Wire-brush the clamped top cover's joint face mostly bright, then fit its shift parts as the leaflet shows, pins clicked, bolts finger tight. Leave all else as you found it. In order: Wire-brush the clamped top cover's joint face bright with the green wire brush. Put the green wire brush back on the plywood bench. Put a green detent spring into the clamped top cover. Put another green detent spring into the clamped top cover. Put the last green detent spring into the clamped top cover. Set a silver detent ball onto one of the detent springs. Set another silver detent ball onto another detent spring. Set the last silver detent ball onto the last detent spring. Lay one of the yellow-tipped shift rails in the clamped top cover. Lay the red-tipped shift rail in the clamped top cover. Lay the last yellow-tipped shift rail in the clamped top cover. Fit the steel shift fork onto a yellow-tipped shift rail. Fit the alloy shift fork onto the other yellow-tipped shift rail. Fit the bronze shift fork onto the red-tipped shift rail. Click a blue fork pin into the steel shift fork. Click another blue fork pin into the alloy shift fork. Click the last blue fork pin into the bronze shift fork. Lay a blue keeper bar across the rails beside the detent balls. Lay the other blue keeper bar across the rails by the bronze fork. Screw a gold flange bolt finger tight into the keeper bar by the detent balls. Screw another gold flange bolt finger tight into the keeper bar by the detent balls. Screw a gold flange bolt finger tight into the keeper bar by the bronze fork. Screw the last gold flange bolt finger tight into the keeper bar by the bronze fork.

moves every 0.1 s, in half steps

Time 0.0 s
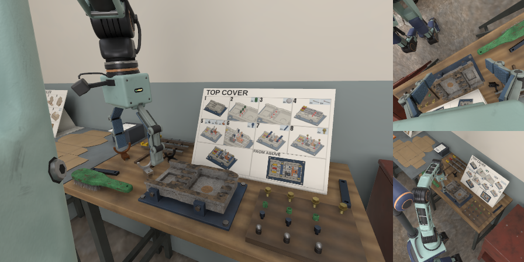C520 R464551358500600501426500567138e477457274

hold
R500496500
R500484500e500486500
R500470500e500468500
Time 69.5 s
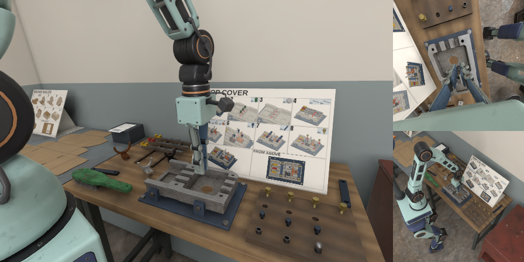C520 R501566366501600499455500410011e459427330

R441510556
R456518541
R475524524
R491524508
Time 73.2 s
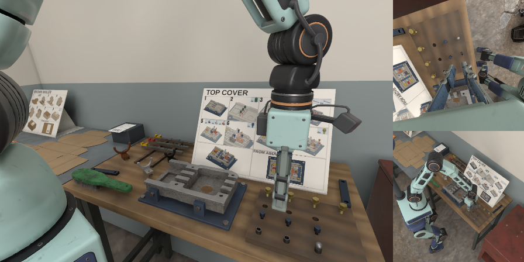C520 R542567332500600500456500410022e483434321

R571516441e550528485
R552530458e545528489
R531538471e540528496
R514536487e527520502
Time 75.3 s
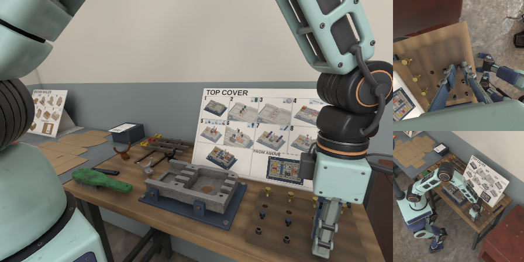C520 R555583321500600500456501410018e499445318

hold
hold
hold
hold
R500484500
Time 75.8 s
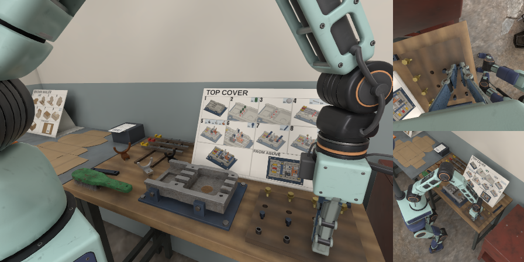C520 R555582321500600500456500410011e499445318

R496466502
R488448512
R475440524e451466512
R454442546e439462520
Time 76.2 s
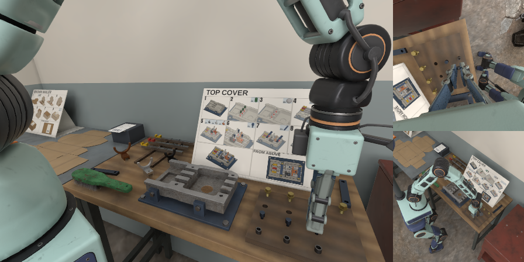C520 R551571325501600501456501410011e491439319

R435454567
R419472581498500501500
R413488586
R410496589
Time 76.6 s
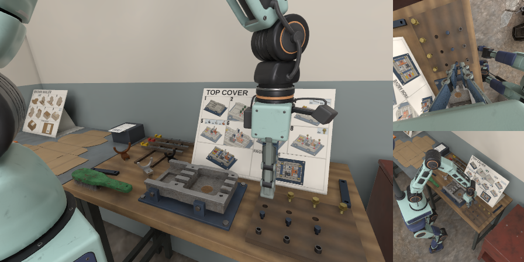C520 R533566343501600500455500410011e478432323

R411498591
R411500591
R412502588
R412500588
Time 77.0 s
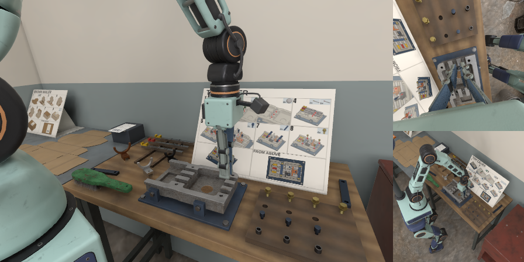C520 R514566363501600500455500410011e468430329

R412500588
R421500580
R429504572e470504532
R442510558
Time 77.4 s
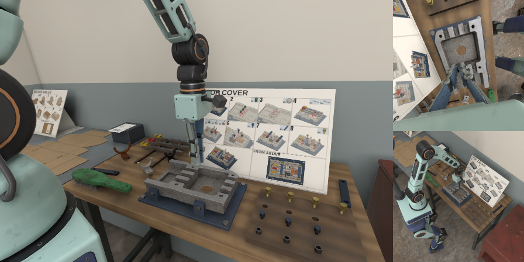C520 R497566380500600500456500410011e460430335

R454516546
R476522526
R491526510
hold
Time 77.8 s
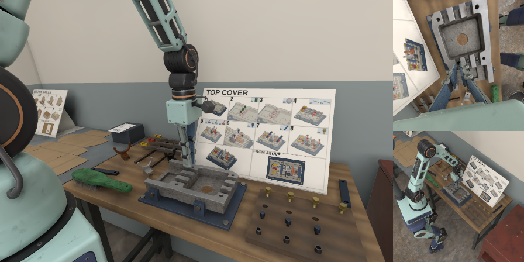C520 R492571385500600500455500410011e460432341

R500506500
hold
hold
R501506497
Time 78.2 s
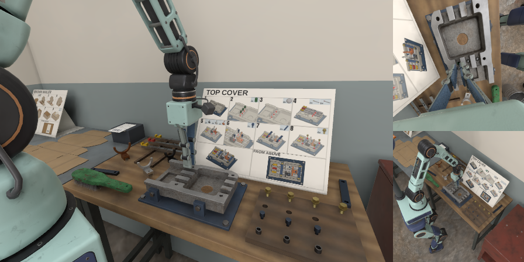C520 R492571385500600500455500410011e460432341

R501512497
R501514497
R502512499
hold
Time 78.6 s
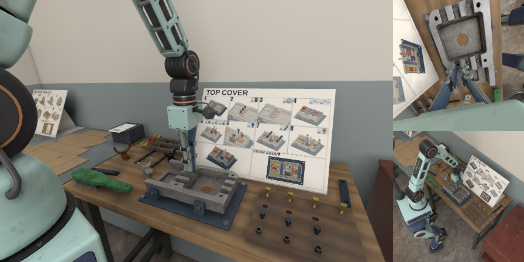C520 R492574384500600500455500410011e461433342

R500502500
hold
hold
R500500500500500500506
hold
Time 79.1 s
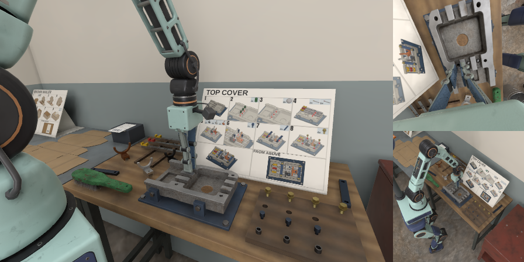C520 R492574384500600500455500410017e461434342

hold
hold
hold
hold
R501484502
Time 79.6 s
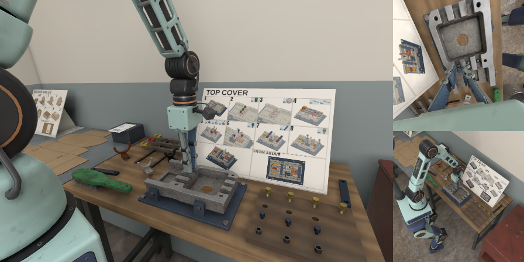C520 R492574384500600500455500410017e461434343

R498468505500500500510
R490460517
R480464535
R466476563
